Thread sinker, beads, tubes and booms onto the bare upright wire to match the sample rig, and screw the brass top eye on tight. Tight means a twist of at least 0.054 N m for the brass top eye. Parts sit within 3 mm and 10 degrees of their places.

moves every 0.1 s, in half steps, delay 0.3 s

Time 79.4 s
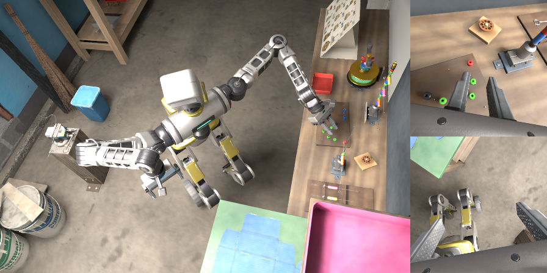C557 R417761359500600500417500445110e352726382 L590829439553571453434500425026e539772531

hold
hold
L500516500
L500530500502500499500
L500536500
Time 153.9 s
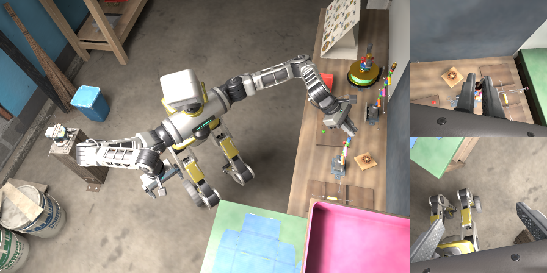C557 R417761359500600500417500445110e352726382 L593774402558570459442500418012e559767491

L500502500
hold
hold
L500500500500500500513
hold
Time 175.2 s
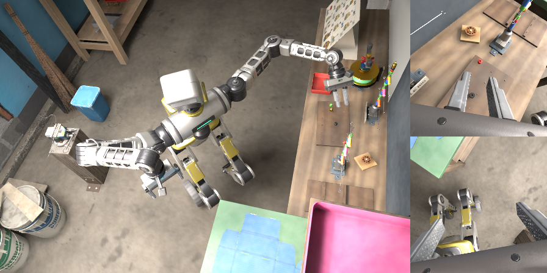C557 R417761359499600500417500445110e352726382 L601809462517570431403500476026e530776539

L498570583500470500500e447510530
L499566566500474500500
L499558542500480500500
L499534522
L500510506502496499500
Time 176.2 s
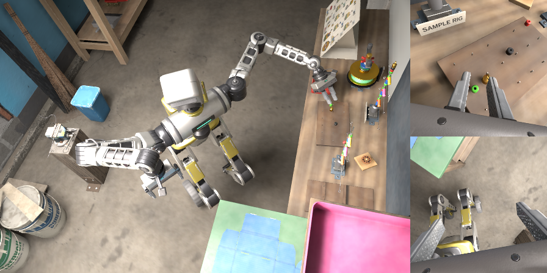C557 R417761359500600500417500445110e352726382 L600833486538571441416500446026e516777547

L502526499
L500516500
L500508500
hold
hold
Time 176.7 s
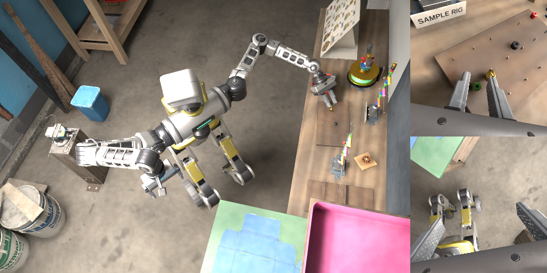C557 R417761359500600500417500445110e352726382 L601839486538571440415500447026e517779547

L500500500498500501496
hold
L499500503500500500496
hold
L500500500500500500496
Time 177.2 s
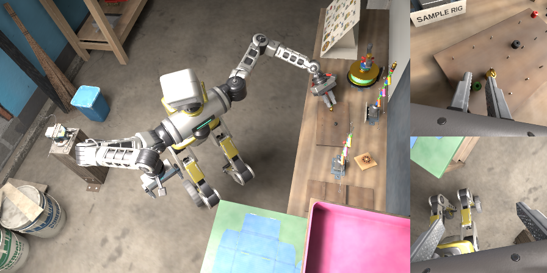C557 R417761359500600500417500445110e352726382 L601840486538570440415500447022e517779547

hold
L500500500500500500496
hold
L500500500500500500497
hold
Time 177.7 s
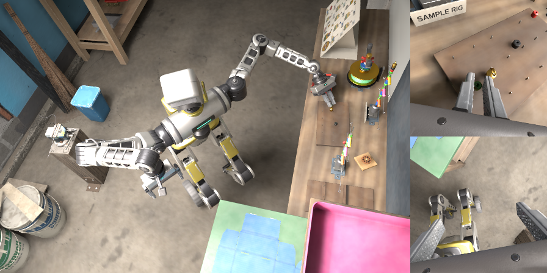C557 R417761359500600500417500445110e352726382 L601840486538571440415500447012e517779547

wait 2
L500484500
L501466497500502500500
L508448485497510499500
L518434467495520497500e524506490
L529426448495524497500e540506480
L533422434495522497500e557504468
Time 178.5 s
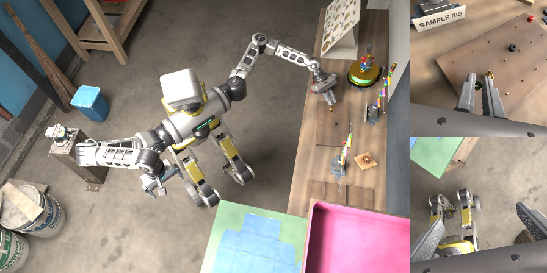C557 R417761359500600500417500445110e352726382 L601833485536570438414500449012e517778547

L535420427495518497500
L532420426496512499500
L528420425497508499500
L525420424497506499500
L520418426497502499500
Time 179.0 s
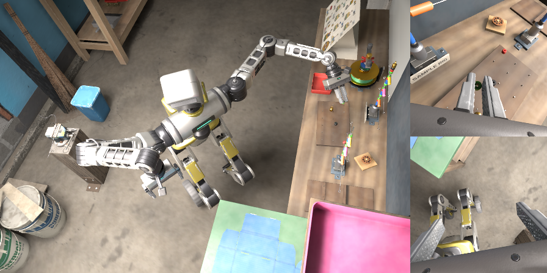C557 R417761359499600500417500445110e352726382 L609813468526566430406500465012e531778538

L514414428497498499500
L506412430499494498500
L500412430500492500500
L491412434500488500500
L486412437500482500500
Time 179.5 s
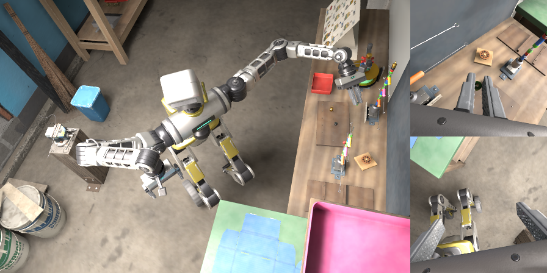C557 R417761359500600500417500445110e352726382 L614790448526565429406500466012e543776527

L475412439502478499500
L469414439503476501500
L462418441503472501500e530480433
L453424442503468501500e526470432
L444434440503466503500
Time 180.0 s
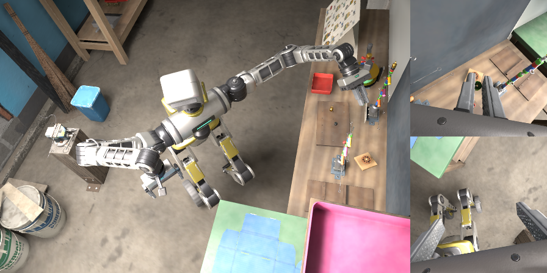C557 R417761359499600500417500445110e352726382 L609767431537566435413500451012e553774512

L439448436504464505500
L442472427503464503500
L451496421503466503500
L479516431503476503500
L506522448501486502500
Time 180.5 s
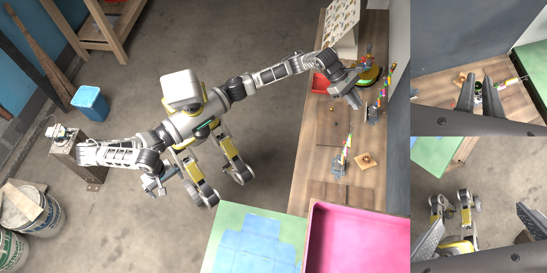C557 R417761359499600500417500445110e352726382 L594751415553569451432500427012e558765491

L513518470
L508510487
L503504495500500500500
hold
hold
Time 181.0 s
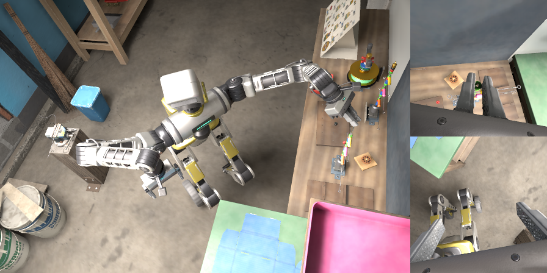C557 R417761359499600500417500445110e352726382 L593755403558571459442500419012e559763480

hold
L501504502
L499510503
L498514501
L500518500
L500528500
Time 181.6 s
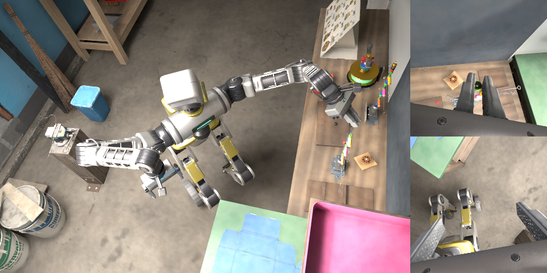C557 R417761359500600500417500445110e352726382 L593756403558571459442500419012e559764480

L500538500
L500546500
L500546500
L500532500
L500514500
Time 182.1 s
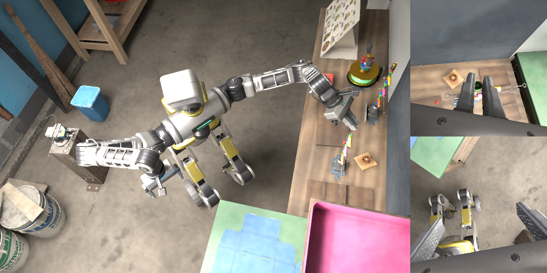C557 R417761359500600500417500445110e352726382 L593763403558571459442500418012e560768483

L500504500
hold
hold
hold
L500500500500500500513
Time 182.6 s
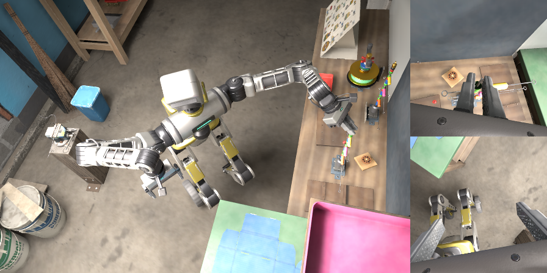C557 R417761359500600500417500445110e352726382 L593769403558571459442500419012e560770485

hold
hold
hold
L490496508
L473488520
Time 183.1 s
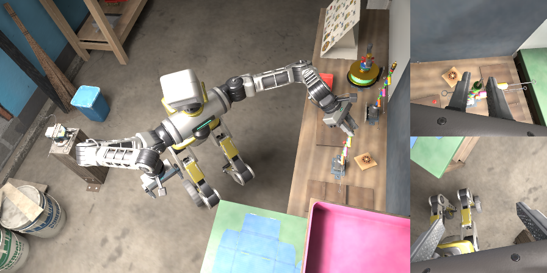C557 R417761359500600500417500445110e352726382 L593769403558571459442500419025e560770485

L456484533500502500500
L445486544500504500500
L455512549500510500500
L477552552500518500500
L501584548500524500500
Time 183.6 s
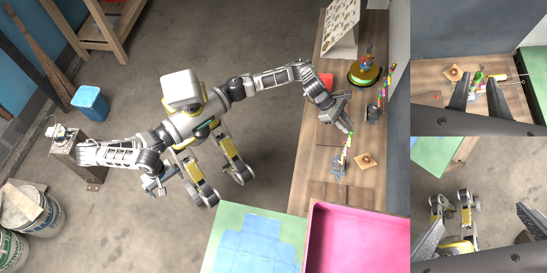C557 R417761359500600500417500445110e352726382 L586766408557571458441500419025e559770490

L516596541501524502500
L524600534501526502503
L529600530503528503500
L533596531503532503500
L537594530503534503500e471502545
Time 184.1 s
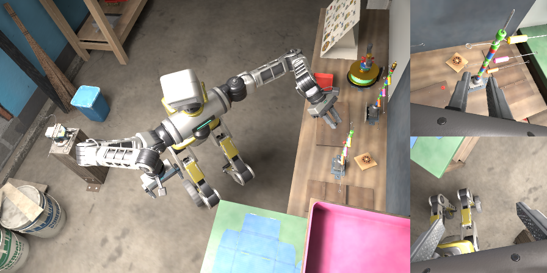C557 R417761359500600500417500445110e352726382 L584784420549570449428500431025e551775516

L542592530501532502500e480504528
L547590527500532500500e493504511
L549592522499530498500
L549592515499526498500
L541588510497518499500
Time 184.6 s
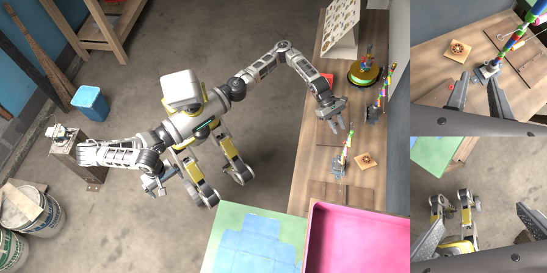C557 R417761359500600500417500445110e352727382 L594809428531573438411499455028e544776526

L527574506497512499500
L513552502
L504524501499502498500
hold
hold
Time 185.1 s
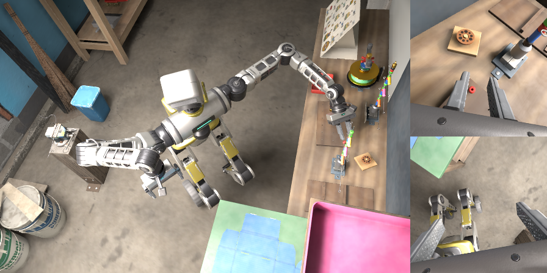C557 R417761359500600500417500445110e352726382 L604831431520571433404499471028e547777521

hold
L498514501500500500497
L498530501
L500536500
L500530500
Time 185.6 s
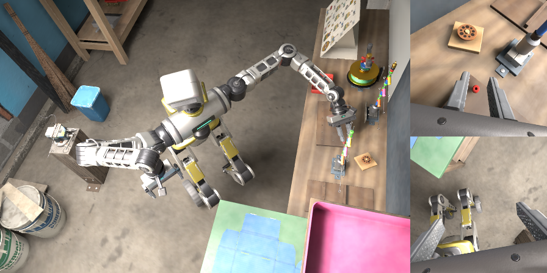C557 R417761359500600500417500445110e352726382 L604833431520571432404500471027e547777521

L499520498
hold
hold
L500500500500500500496
hold
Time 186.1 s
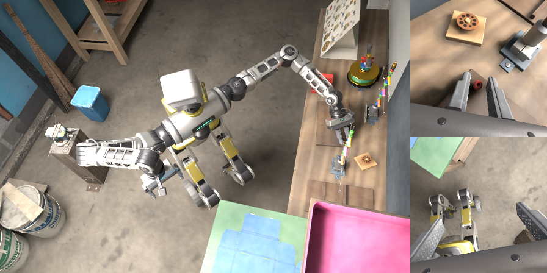C557 R417761359500600500417500445110e352726382 L604841431520571432404500472025e548778519

L500500500500500500496
L500500500500500500496
L500500500500500500496
L500500500500500500496
L500500500500500500496
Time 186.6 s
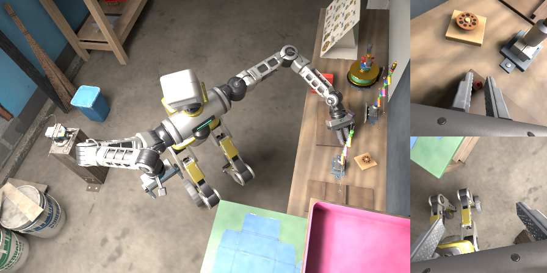C557 R417761359500600500417500445110e352726382 L604841430520571432404500471017e548778519

L500500500500500500497
L500500500500500500497
hold
L500500500500500500497
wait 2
L500484500
L500468500
L499448503503498501500
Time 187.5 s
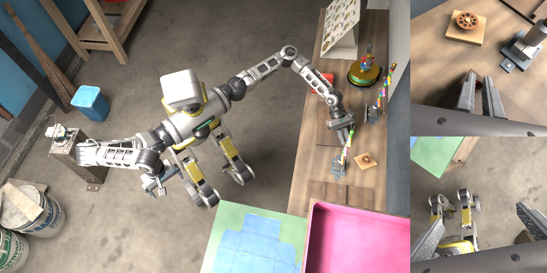C557 R417761359500600500417500445110e352726382 L604841431520571432404500471012e548778519

L496434501505494503500
L494416500507490502500
L489404499507490502500
L484398497507488502500
L481398494505486503500
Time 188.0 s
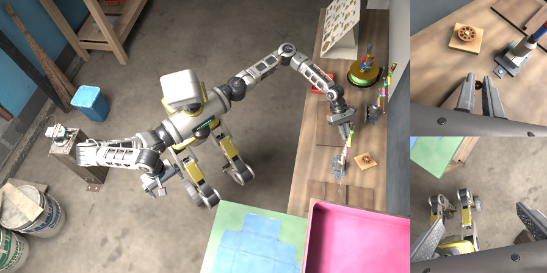C557 R417761359499600500417500445110e352726382 L603826431522573435405500468012e546776522

L476398491503486501500
L473400490503486501500
L470402487501486502500
L467404484500484500500
L464404480497482499500
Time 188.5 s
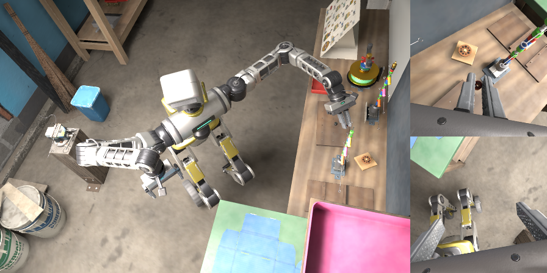C557 R417761359499600500417500445110e352726382 L598798429529576442410500456012e547775522

L462406475497480499500
L460410469497480499500e529484440
L463412464497478497500e529476434
L468414456494474496500e528466419
L477422444494470496500
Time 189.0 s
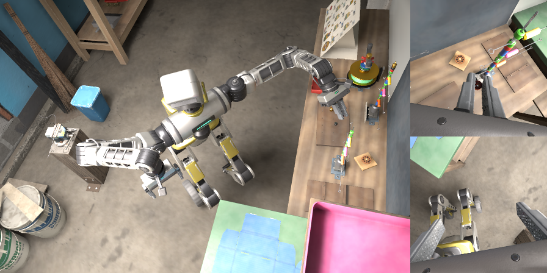C557 R417761359499600500417500445110e352726382 L588773424539575446419500442012e553774510

L505442433496468495500
L533464428497470497500
L546488441497478499500
L542504461499488498500
L529508480
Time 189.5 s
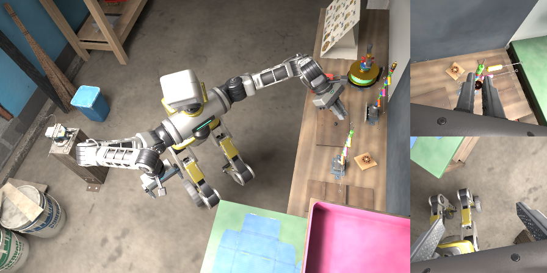C557 R417761359500600500417500445110e352727382 L586755408555571456437500422012e559764486

L516504491500498500500
hold
hold
hold
hold
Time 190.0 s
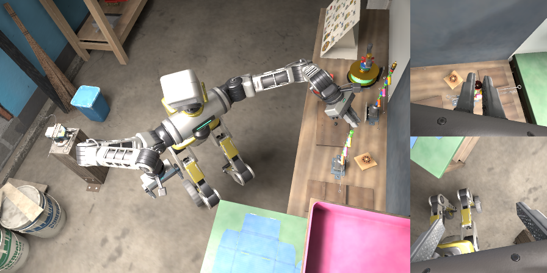C557 R417761359500600500417500445110e352727382 L593756402557571459442500418012e559763480

L500502500
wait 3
L500506500
L501512502
L501516502
L500516500
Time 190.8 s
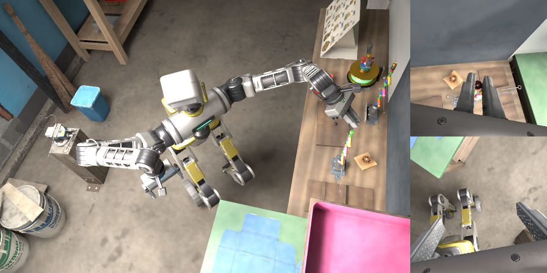C557 R417761359500600500417500445110e352727382 L593756402557571459442500419012e559764480

L499520498
L500528500
L500532500
L500532500
L500524500
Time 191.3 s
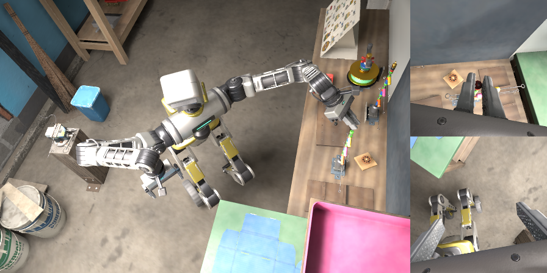C557 R417761359500600500417500445110e352727382 L593761403557571459442500419012e559766483

L500512500
hold
L500502500
hold
hold
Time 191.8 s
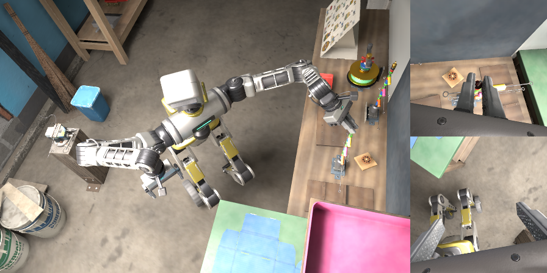C557 R417761359500600500417500445110e352727382 L593767403558571459442500418012e560769485

L500500500500500500513
hold
hold
L500500500
L496500501
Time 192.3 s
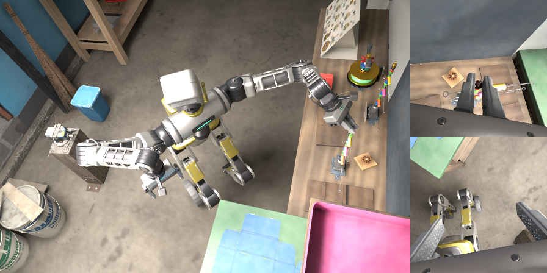C557 R417761359500600500417500445110e352727382 L593767403557571459442500419025e560769485

L481492513
L465484527
L453482541
L451492550500500500503
L473526558500498500500
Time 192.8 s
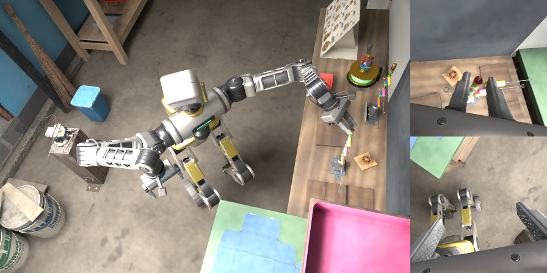C557 R417761359500600500417500445110e352727382 L589765405558571459442500419025e559768487

L497562562
L518584559500498500500
L525588555500498500500
L528590552500498500500
L530590551500498500500
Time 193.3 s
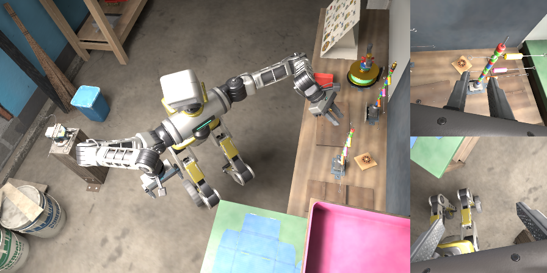C557 R417761359500600500417500445110e352727382 L584775420559570459443500418028e556773504

L526588554500498500500
L523586558500498500500
L523584564e451500563
L522582566500498500503
L523578568
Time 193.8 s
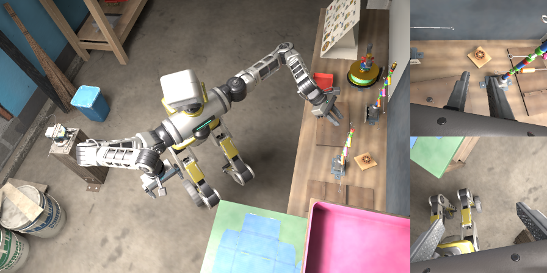C557 R417761359500600500417500445110e352727382 L591799435560570461445500417028e544775525

L521580569501498502500
L524580566
L525582557501498502500
L520576540
L512562523502498499500
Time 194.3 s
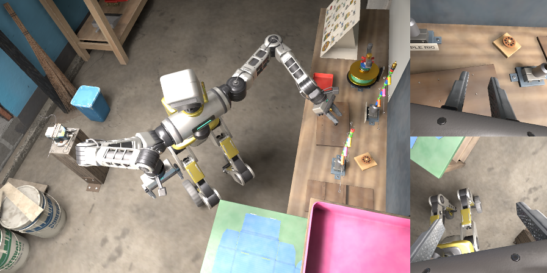C557 R417761359500600500417500445110e352726382 L598820452560570461446500416031e532774537

L505536509
hold
hold
hold
L500500500
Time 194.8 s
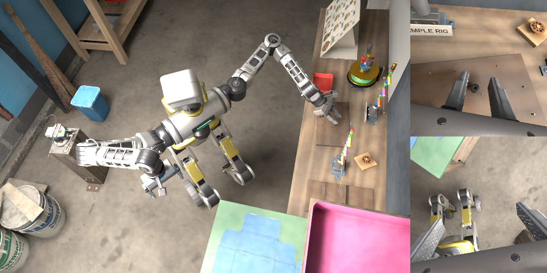C557 R417761359500600500417500445110e352726382 L601833458560571463447500415031e532773538

L500502500500500500496
L502514499
L502528499
L500534500
L499530498
L500518500
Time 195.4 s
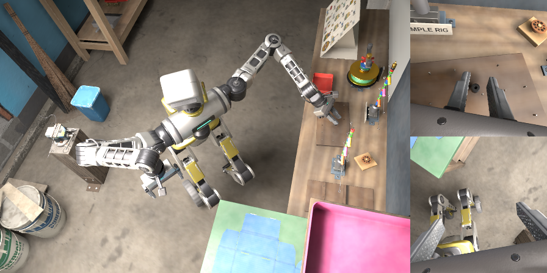C557 R417761359500600500417500445110e352726382 L601836458560571463447500415027e532774537

L500508500
hold
L500502500
L500500500501500502496
L500500500
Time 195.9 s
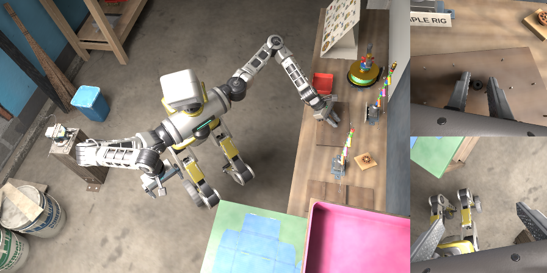C557 R417761359500600500417500445110e352726382 L601841458560570463447500415027e534775536

L500500500500500500496
hold
L500500500500500500496
hold
L500500500500500500496
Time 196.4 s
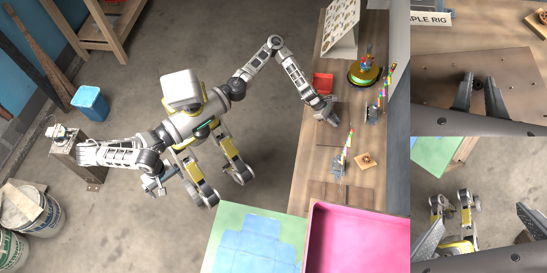C557 R417761359500600500417500445110e352726382 L601841458560571463447500415019e534774536

hold
hold
hold
L500484500500500500496
L499466498
L498446488497496497500e493504504
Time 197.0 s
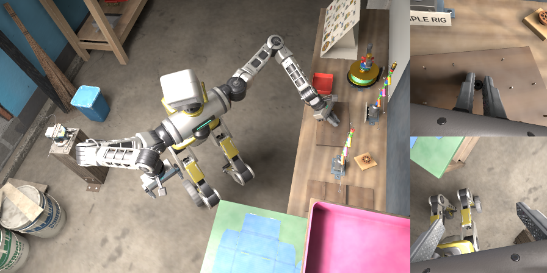C557 R417761359500600500417500445110e352726382 L601841458560571463447500415014e534774536

L498430475496492495500e496510506
L494416458496492493500
L489410442497494492500
L487410437497494492500
L486410437496496495500
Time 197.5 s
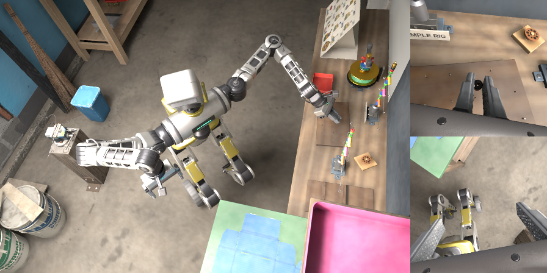C557 R417761359500600500417500445110e352726382 L600825453564568464451500413014e533775536

L482408439496498495500
L478406440
L473408444499502496500
L470406449499504496500
L468404454499506498500
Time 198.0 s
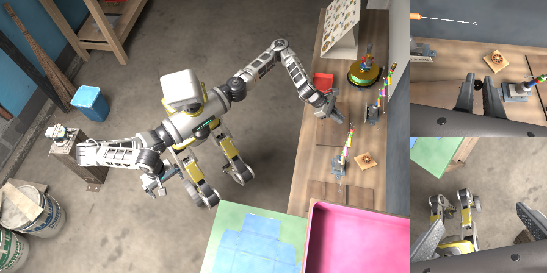C557 R417761359499600500417500445110e352726382 L595801437568564464453500412013e543776526

L467402456500506500500
L466402461501508502500
L465402463501512502500
L472404461504514505500e525464429
L482410453505514509500
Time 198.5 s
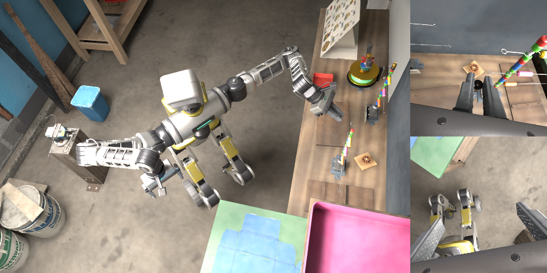C557 R417761359499600500417500445110e352726382 L587775424566563460449500414013e553774510

L510432436505508509500
L538464424507504508500
L549492433506500504500
L545506451501496502500
L531508473
